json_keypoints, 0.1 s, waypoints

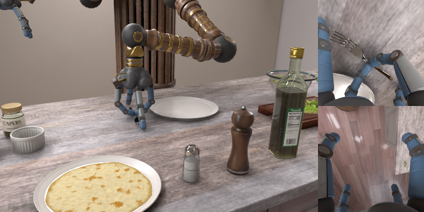R 560 -375 266, 11 8 -99, 98 -15 10, 195, tips 0 -110 179, 109 0 179, 0 109 179, -109 0 179. L 673 261 8, 1 0 -100, 56 -83 1, 0, tips 0 9 163, 135 0 166, 0 -10 163, -135 0 167. Camera 1629 670 383, -90 -30 -31, -32 95 1
{"right": {"points": [547.3, -384.8, 384.8, 454.2, -359.3, 255.6, 666.3, -390.6, 276.2], "thumb": [0.0, -109.6, 178.9], "index": [109.4, 0.0, 179.0], "middle": [0.0, 109.4, 179.0], "ring": [-109.4, 0.0, 179.0]}, "left": {"points": [671.7, 261.1, 128.3, 678.3, 252.4, 8.4, 667.0, 268.9, 8.2], "thumb": [0.0, 9.3, 163.4], "index": [135.4, 0.0, 166.5], "middle": [0.1, -10.2, 163.3], "ring": [-135.3, 0.0, 166.6]}}

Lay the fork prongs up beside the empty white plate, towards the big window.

{"right": {"points": [547.2, -385.1, 385.2, 454.2, -359.5, 256.0, 666.3, -390.7, 276.7]}, "left": {"points": [672.0, 261.1, 128.1, 678.6, 251.9, 8.2, 666.9, 269.0, 8.1], "index": [136.4, 0.0, 166.5], "ring": [-136.3, 0.0, 166.5]}}
